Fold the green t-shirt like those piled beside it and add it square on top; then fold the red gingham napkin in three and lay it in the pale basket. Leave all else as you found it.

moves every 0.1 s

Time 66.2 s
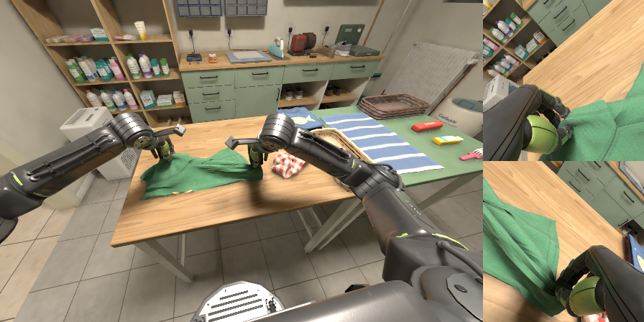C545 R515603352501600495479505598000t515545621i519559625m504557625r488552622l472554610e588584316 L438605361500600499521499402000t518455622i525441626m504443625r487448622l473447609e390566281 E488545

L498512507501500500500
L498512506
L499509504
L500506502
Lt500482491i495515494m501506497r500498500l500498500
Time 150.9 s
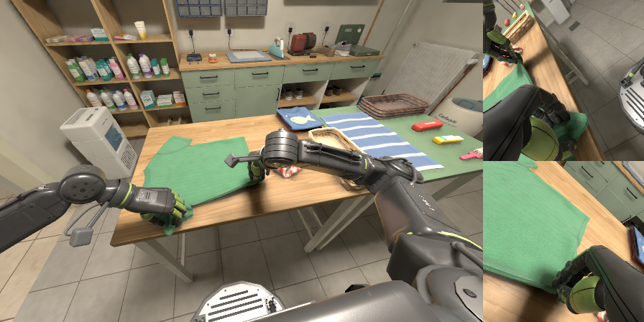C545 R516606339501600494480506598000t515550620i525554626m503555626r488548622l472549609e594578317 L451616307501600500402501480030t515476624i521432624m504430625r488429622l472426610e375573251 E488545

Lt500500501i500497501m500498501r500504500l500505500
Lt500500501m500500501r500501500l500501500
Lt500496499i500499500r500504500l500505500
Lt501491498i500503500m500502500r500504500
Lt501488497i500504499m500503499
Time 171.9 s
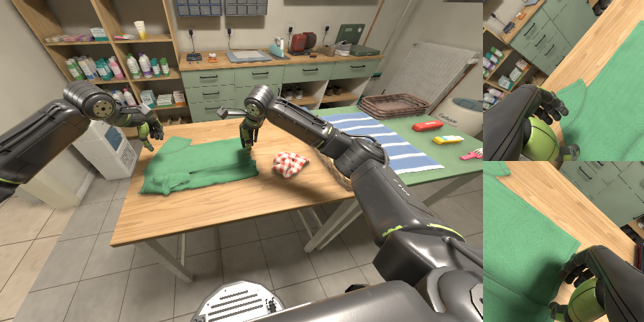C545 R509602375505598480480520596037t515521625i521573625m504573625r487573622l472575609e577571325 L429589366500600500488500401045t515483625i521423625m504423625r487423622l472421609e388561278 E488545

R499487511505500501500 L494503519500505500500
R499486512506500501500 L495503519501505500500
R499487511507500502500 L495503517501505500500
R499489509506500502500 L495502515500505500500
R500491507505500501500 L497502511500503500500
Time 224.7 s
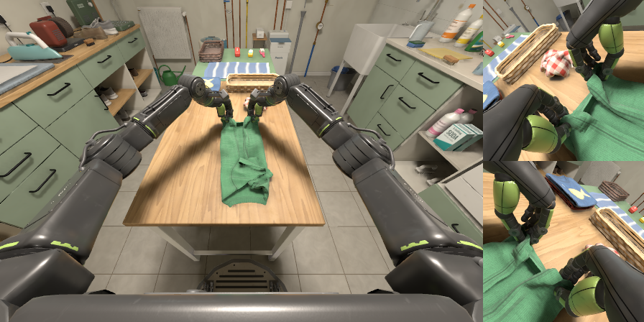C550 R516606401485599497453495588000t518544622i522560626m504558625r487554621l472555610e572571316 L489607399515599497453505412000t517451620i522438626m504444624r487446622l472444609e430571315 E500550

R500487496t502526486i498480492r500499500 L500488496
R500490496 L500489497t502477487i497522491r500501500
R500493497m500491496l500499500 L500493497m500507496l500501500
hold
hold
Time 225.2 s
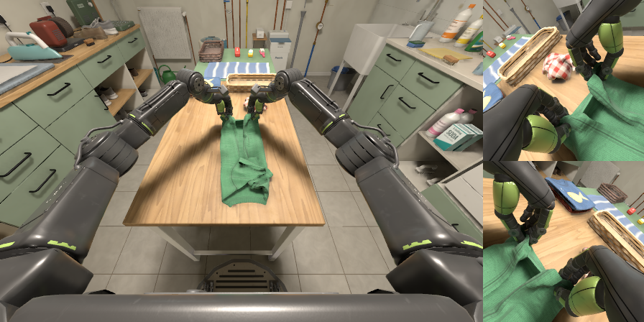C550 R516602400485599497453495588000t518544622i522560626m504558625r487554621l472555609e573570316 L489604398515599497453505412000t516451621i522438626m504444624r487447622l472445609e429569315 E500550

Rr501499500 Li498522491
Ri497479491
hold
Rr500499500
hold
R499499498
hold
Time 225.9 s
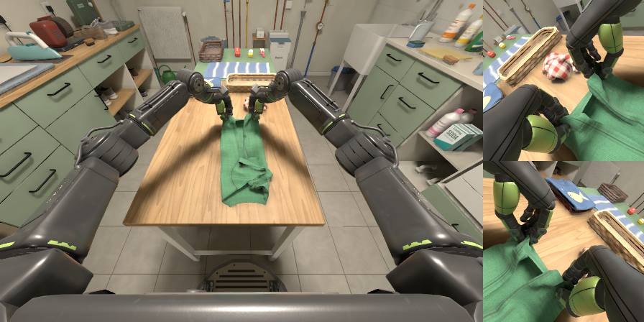C550 R516603400485599497453495588000t515544622i516560625m503557625r488553622l472555609e573570316 L489604398515599497453505412000t516451621i522438626m504444624r487447622l472445609e429569315 E500550

hold
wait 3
R501495497 L500495497
R501492494 L500492494501500500500
R500488491502500500500 L500488491502500500500
R500486489 L500486489502500500500
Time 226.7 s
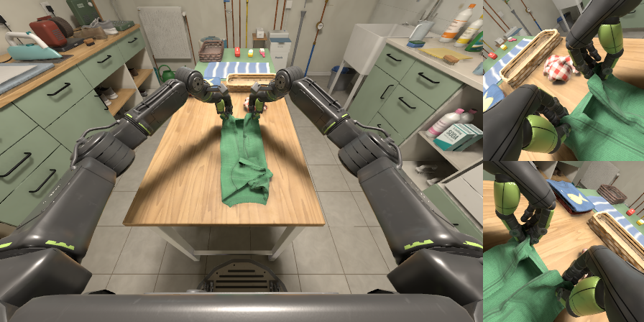C550 R516601398485599498453495588000t515544622i516560625m503557625r488553622l472555609e576570315 L489602396515599498453506412000t516451621i522438626m504444624r487447622l472445609e426569314 E500550

R501485487502500500500 L500484487502500500500
R500483486503500500500 L501483486503500500500
R501483486503500500500 L501482485503500500500
R501482486503500501500 L501482485503501500500
R500482485503500500500e513495496 L501483485503500500500
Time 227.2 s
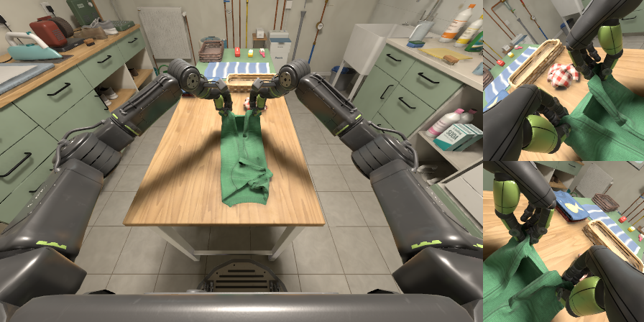C550 R516591391485599504453489588000t515545622i516560625m503557625r488553622l472555609e583570313 L489592389515599504453511413000t516451621i522438626m504444624r487447622l472445609e420568312 E500550

R500483485503500500500 L501483485503500500500
R500483484503500500500 L501483484504500500500
R501484484503500500500 L501484484504500500500
R501484484504500500500 L501484484503500500500
R501484484504500500500 L501484484503500500500
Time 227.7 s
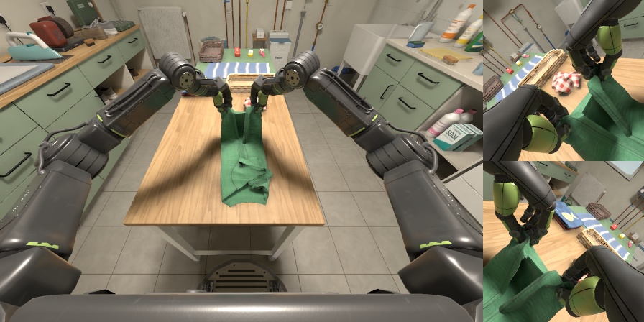C550 R517583383485598511454483587000t515545622i516560625m503557625r488553622l472555609e589568311 L490584381515598511453517413000t516451621i522438626m504444624r487447622l472445609e414567310 E500550

R501485483504499500500 L501485483504500500500
R501486483504499500500 L501486483504501500500
R501487484503500500500 L501487484503501500500e491495496
R500489485502500500500 L501489485503500500500
R500491488502500500500 L501492488
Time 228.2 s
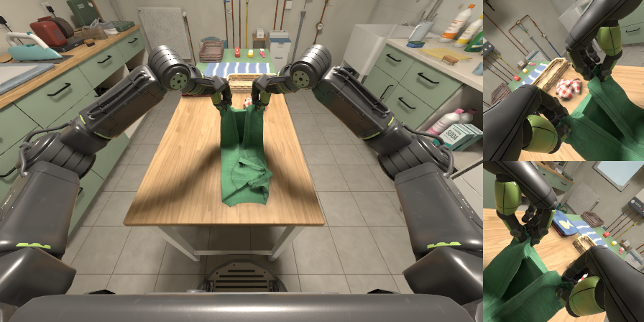C550 R517576375485597517453477585000t515545622i516560625m503557625r488553622l472555609e594567309 L490577373515597518453523415000t516451621i522438626m504444624r487447622l472445609e409564308 E500550

R500493492502500500500 L501493491502500500500
R500496495
hold
hold
hold
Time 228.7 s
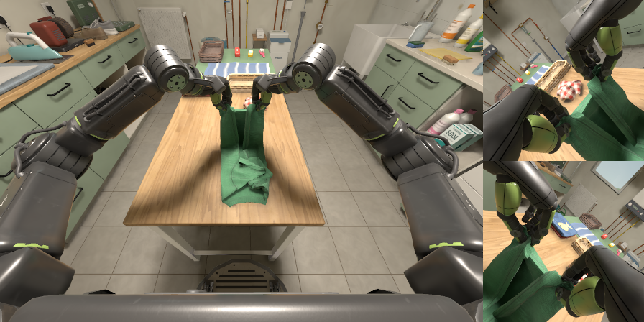C550 R517574373485597519453476585000t515545622i516560625m503557625r488553622l472555609e595567309 L490575371515597519453524415000t516451621i522438626m504444624r487447622l472445609e409564308 E500550

hold
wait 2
B497500500
B486500500
L500498497 B471499500
B459498500
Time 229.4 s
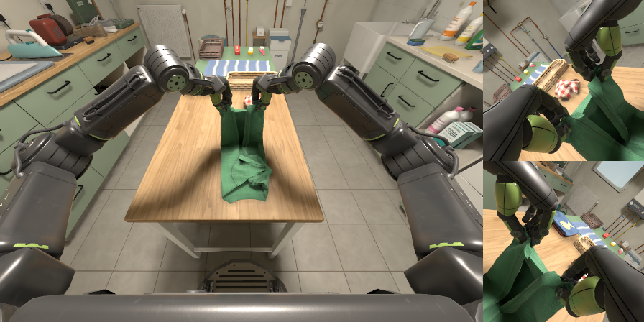C550 R517575372485597518453477585000t515545622i516560625m503557625r488553622l472555609e596567306 L491576370515597518453524415000t516451621i522438626m504444624r487447622l472445609e409564305 E500550

B456498500
B463499500
B479500500
hold
hold
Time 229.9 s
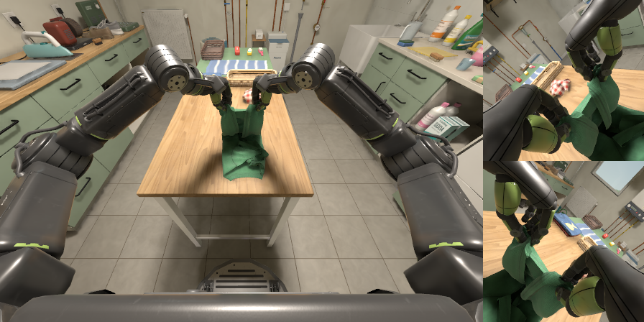C549 R517574374485597520453475585000t515545622i516560625m503557625r488553622l472555609e595567311 L490575372515597520453525415000t516451621i522438626m504444624r487447622l472445609e409564310 E500550

hold
hold
hold
hold
hold
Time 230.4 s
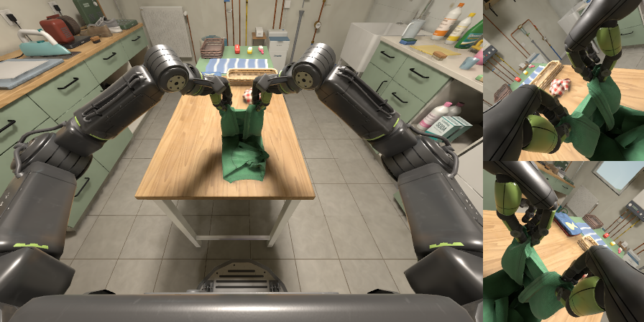C550 R517574373485597519453476585000t515545622i516560625m503557625r488553622l472555609e595567309 L490575371515597519453524415000t516451621i522438626m504444624r487447622l472445609e409564308 E500550

hold
hold
hold
hold
R501499495501500500500 L500499495501500500500
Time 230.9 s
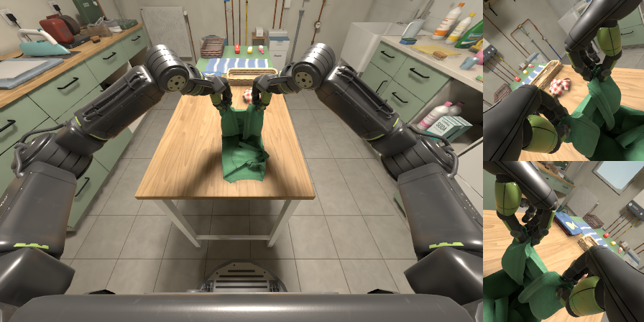C550 R517574373485597519453476585000t515545622i516560625m503557625r488553622l472555609e595567309 L491575371515597519453524415000t516451621i522438626m504444624r487447622l472445609e409564308 E500550

R501501491502500500500 L500501491502500500500
R501503487502500500500 L500503487502500500500
R501505484503500500500 L501505483503500500500
R501506482503500500500 L501507481503500500500
R501508480503500500500 L501508480503500500500
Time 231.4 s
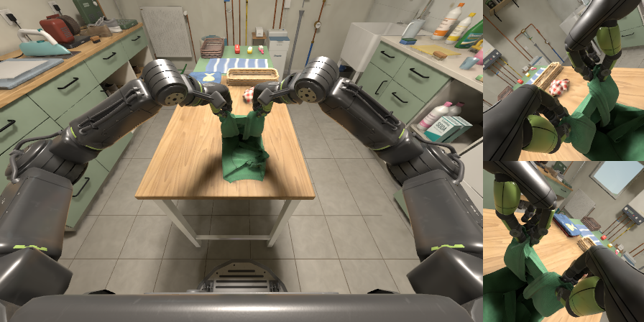C550 R518577366485596524453472584000t515545622i516560625m503557625r488553622l472555609e599570306 L491578364515596524453528416000t516451621i522438626m504444624r487447622l472445609e405567305 E500550

R500509481504500500500 L502509481504500500500
R501509481504500500500 L501510481504500500500
R501510482503500500500 L501511482503500500500
R501512483503500500500 L501512483503501500500
R500513483504500500500 L501513483504501500500
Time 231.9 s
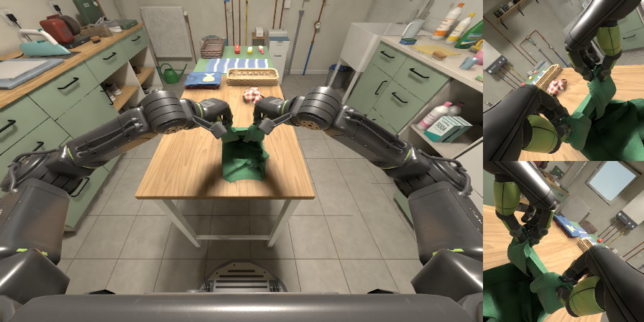C550 R518583357485594530453466582000t515545622i516560625m503558625r488553622l472555609e604576301 L491584355515594530452534419000t516451621i522438626m504444624r487447622l472445609e401572301 E500550

R500514483504500500500 L501514483504500500500
R501515484503500500500 L501515484503500500500
R501516485503499500500 L501515485503500500500
R501516486503499500500 L501516486503500500500
R500516486503500500500 L500516487503500500500e497509492
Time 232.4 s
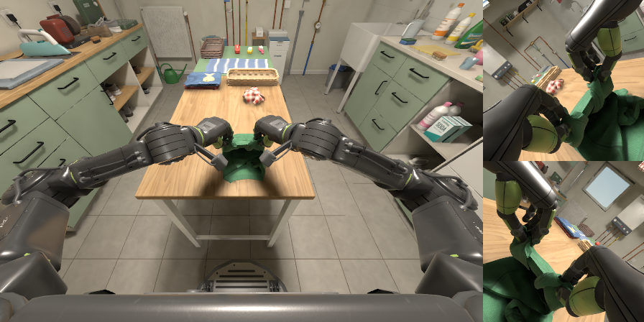C550 R519591350485592536453461579000t515545622i516560625m503558625r488553622l472555609e608582295 L492592348516592536453539421000t516451621i522438626m504444624r487447622l472445609e399579297 E500550

R500515488503500500500 L500515488503500500500
R500513490502500500500 L500513490502500500500
R500510492502500500500 L500511492502500500500
R500508494 L501508494
hold
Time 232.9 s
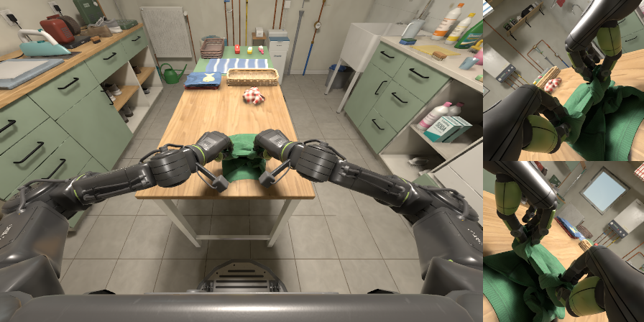C550 R519599344485590540453457577000t515545622i516560625m503558625r488553622l472555609e609587290 L492600342516590540453543423000t516451621i522438626m504444624r487447622l472445609e398584293 E500550

L500500499
hold
R500499499
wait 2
R500500498 L500499497
R500501496 L500501496
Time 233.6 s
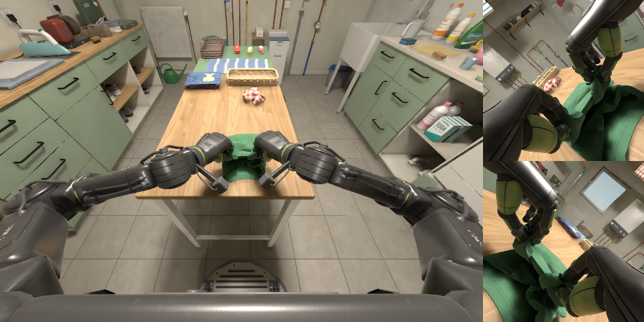C550 R519599344485590540453457577000t515545622i516560625m503558625r488553622l472555609e610588290 L492600342516590540453543423000t516451621i522438626m504444624r487447622l472445609e398584293 E500550

R501502493e502499498 L500503494
R501503492e503499497 L500503492
R501504491 L500504491
R501505491499500500500 L499505491499500500500
R501505492 L499505491
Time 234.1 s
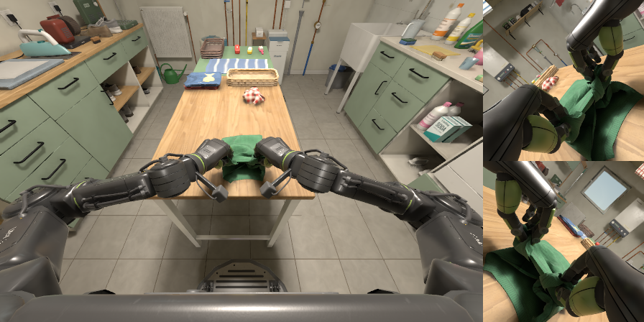C550 R519602340485591540453458578000t515545622i516560625m503558625r488553622l472555609e611588288 L491603338516590540453542423000t516451621i522438626m504444624r487447622l472445609e397586291 E500550

R501504492498500500500 L500504491498500500500
R500505491498500500500 L500505492
R500505492498500500500 L500505493498500500500
R501504494498500500500 L499504494498500500500
R501502496 L500502496498500500500
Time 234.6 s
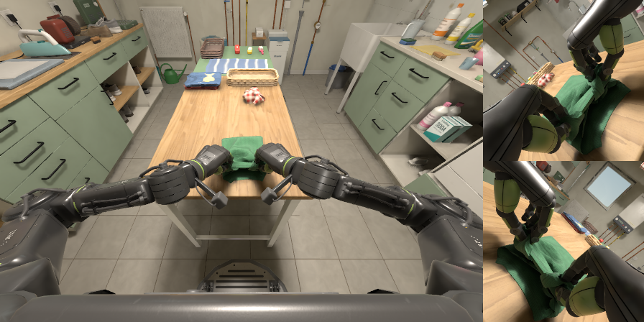C550 R519605336484592536453461579000t515545622i516560625m503558625r488553622l472555609e612589286 L491606334516592536453539421000t516451621i522438626m504444624r487447622l472445609e397588290 E500550

R500501498499500500500
L500499499
hold
hold
R501498498499500500500t503522489i504480493m501493497r500501500l500501500 L499499498499500500500t503480489i498521492m501506497l500499500
R501497497498500500500t502508496i504487496m501498499r500505500l500505500 L499498497498500500500t501494497i499512495m501501499r500496500l500496500
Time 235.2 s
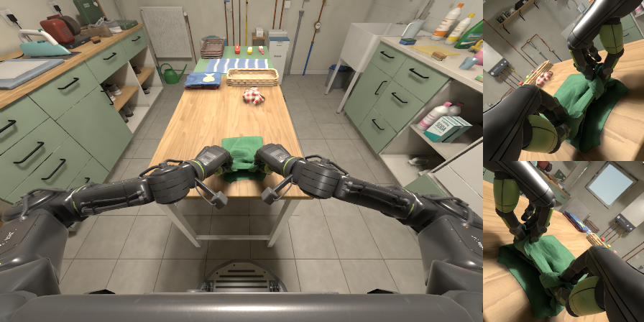C550 R520605336484593534453462580000t517544622i519560626m504558625r488553622l472555609e612589286 L491606334516593534453538420000t516451621i522438626m504444624r487447622l472445609e397587290 E500550

R501497497497500500500t499490502i503501499m501505500r500511500l500507500 L499497497497500500500t499514503i499500499m500493501r500492499l500492500
R501498496497500500500t498487502i501503499m500505500r500508500l501507500 L499498496497500500500t499517504m500494501r500492500l499492500
R502498496497501500500t498479503i501512500m500512501r500509500l501510500 L498498496497500500500t499526503i499492499m500487501r500488500l499489500
R501498497497500500500t499489502i501507501m500505501r500505500 L499498497497500500500t500513502i500495500m500495501r500494500l501494500
R501498497498500500500t500490500i500509500m500508500r500510500l500509500 L499498497497500500500t500511500i500491500m500491500r500490500l500490500
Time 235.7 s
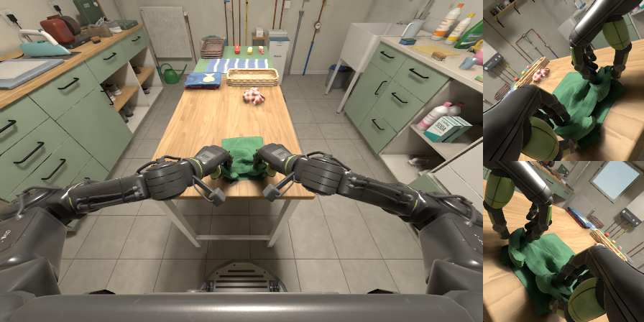C550 R520604334484594529453467582027t515525625i521568626m504568626r488566622l473568610e612588287 L491605332516594529453533418027t515475625i521433625m504433626r487434621l472432609e396586291 E500550

R501498497497500500500t500497500i500504500m500503500r500506500l500506500 L499498497497500500500t500504500i500495500m500496500r500494500l501494500
R501497496497500500500t500494500i500506500m500506500r500507500l500507500 L499498497498500500500t500505500i500493500m500494500r500493500l501493500
R501498497497500500500t500496500 L499498497498500500500i500496500r500496500
R501498497497500500500 L499498496497500500500
R501497497497500500500 L499497497497500500500
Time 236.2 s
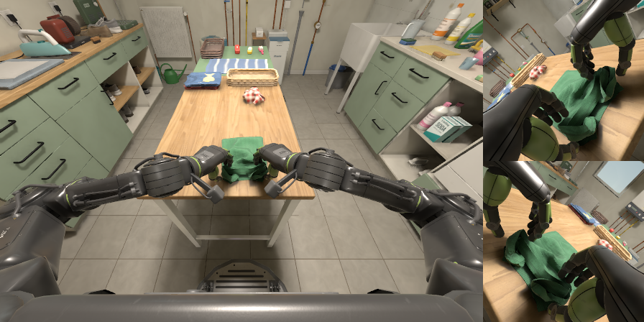C550 R521604333485596524453471584039t515520625i521574625m504574625r488575622l473576610e612586288 L490605331516596525453529417039t515480624i521426625m504426626r487426621l473424610e396585291 E500550

R501494497497500500500 L499494498497500500500t500501500
R501489499498500500500 L498490499497500500500
R502484500497500500500 L498484499497500500500
R502481500495500500500 L498481500496500500500e501483509
R502478502495500500500 L498479502495500500500
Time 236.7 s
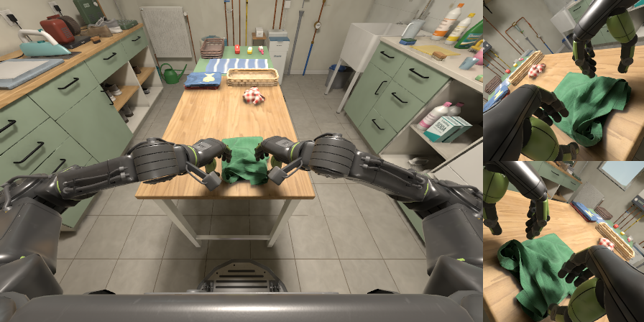C550 R522598332484597518453477585040t515519624i521574625m504574625r488575622l473576610e612582291 L489599330516597518452524415040t515481624i521426625m504426626r487425621l473424610e396579294 E500550

R503478505495500500500 L496478505495500500500
R503478510495500500500 L495479509495500500500
R503480516496500500500t500497500i500503500m500503500r500503500l500504500 L495480515495500500500t500503500i500497500m500497500r500497500l500496500
R503481520496500500500 L496481520495500500500
R503484521496500500500 L496483522496500500500
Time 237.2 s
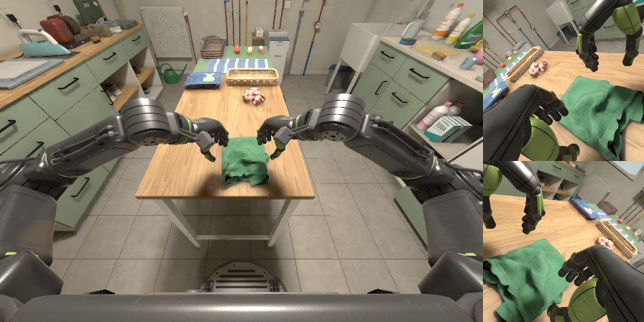C550 R524586340485599508453486587045t515517624i521577625m504577625r488577622l473580610e610575296 L487587338515599507452514413045t515483624i521423625m504423626r487423621l473420610e397571298 E500550

R502486522496500500500e493489510 L497486521497500500500
R500489521496500500500e493488510 L498489521497500500500
R500490522497500500500e491492510 L498490522497500500500
R500491522498500500500 L499492522497499500500
R500494521498501500500 L500493521497499500500
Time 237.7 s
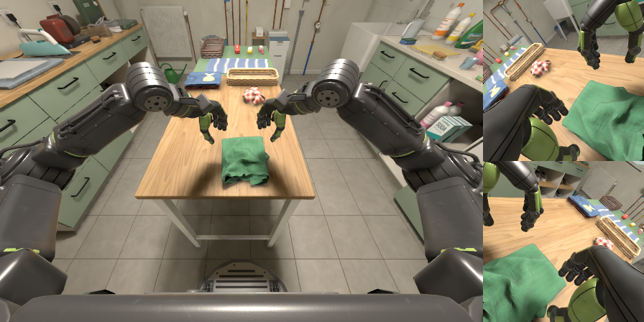C550 R524581352485599501453492588046t515516624i521577625m504577625r488578622l473580610e605570302 L486582350515599501453508412045t515483624i521423625m504423626r487423621l473420610e401568302 E500550

R499495520498501500500 L499495519498500500500
R499497516499500500500 L499496515499500500500
R499498510499500500500 L499497511499500500500
R500499504 L500498505
hold
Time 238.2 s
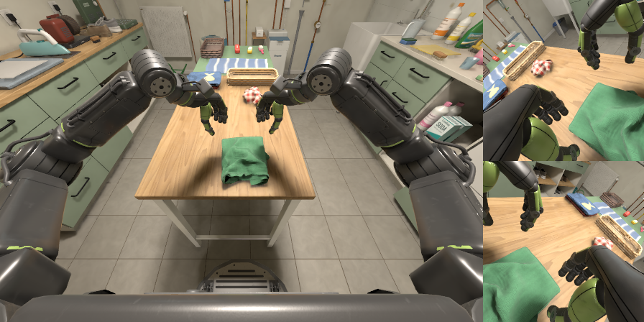C550 R523580359485599498454494588046t515516624i521577625m504577625r488578622l473580610e601569305 L486581357515599498452506412045t515483624i521423625m504423626r487423621l473420610e404566304 E500550

R500499499
hold
R499499500 L500500500
R498501503 L502502503500499500500
R497503507499501500500 L504504507499498499500
R495507512497503501500 L506507512497498499500
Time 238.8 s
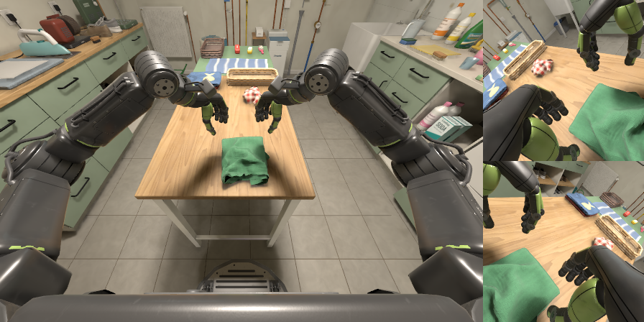C550 R523581360485599498454495589046t515516624i521577625m504577625r488578622l473580610e600569306 L486582359516599498454506411045t515483624i521423625m504423626r487423621l473420610e405567305 E500550

R494509516497503501500t500497500i500503500m500503500r500503500l500502500 L507509516497498499500t500503500i500498500m500497500r500497500l500498500
R493512517497503501500 L508511518497497499500
R493513517497504501500t500496500i500504500m500503500r500504500l500503500 L508513518497496499500t500504500i500496500m500496500r500496500l500497500
R493515515497503501500t500498500m500502500r500502500 L507514516497497499500
R494515513498503501500 L506515514498497499500
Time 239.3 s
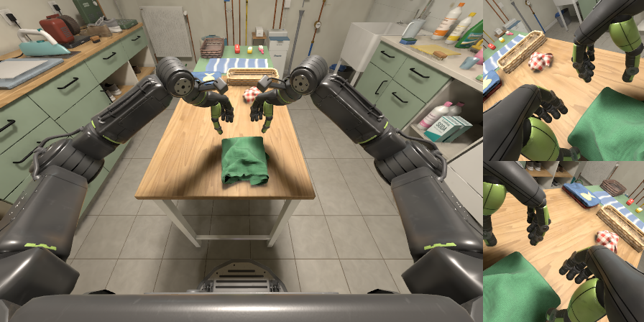C550 R519588370482598492459500591053t515513625i521581625m504581626r487582622l473583610e593571309 L491589368518598492459500409053t515487624i521419625m504419626r487418621l473417610e412569309 E500550

R496516512498503501500 L506516512498497499500
R496516509 L505517510
R497517506499501500500 L503517507499499500500
R498517504 L502517504
R499518502500501500500 L501518502
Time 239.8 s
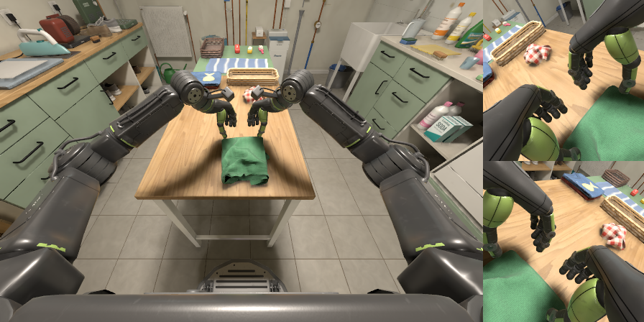C550 R517598375481598489462503593054t515513624i521581625m504581626r487582622l473584610e589575309 L493599373519598490462498408054t515488624i521419625m504418626r487418621l473416610e416573310 E500550

R500519500 L500519500500499500500e499507497
R500518499 L500518499
R500517499 L500517499
R500514499 L500514499
R500510499 L500510499
